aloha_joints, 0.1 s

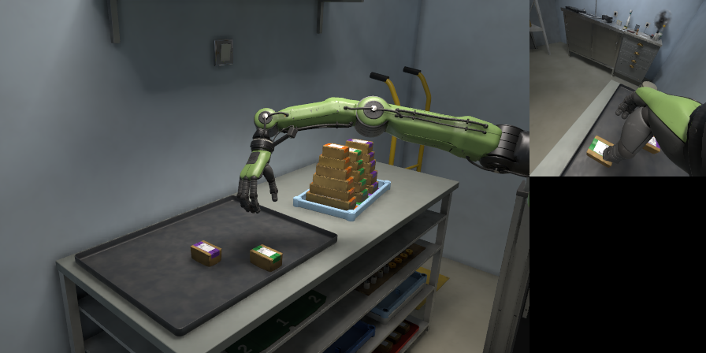R joints -50 112 30 73 124, 430 -661 951, -4 29 -96, 100 -4 -6, 66, tips 15 6 125, 21 87 126, 5 87 125, -12 88 122. Torso joints 564. Base. Camera 1361 2 1438, -76 -55 -34, -59 81 2
[-0.869, 1.949, 0.522, 1.275, 2.166, 0.69, 0.015, 0.006, 0.125, 0.021, 0.087, 0.126, 0.005, 0.087, 0.125, -0.012, 0.088, 0.122, 0.564, 0.000, 0.000, 0.000]

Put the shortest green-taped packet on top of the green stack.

[-0.872, 1.894, 0.671, 1.089, 2.101, 0.69, 0.015, 0.006, 0.125, 0.021, 0.087, 0.126, 0.005, 0.088, 0.125, -0.012, 0.088, 0.122, 0.564, 0.000, 0.000, 0.001]
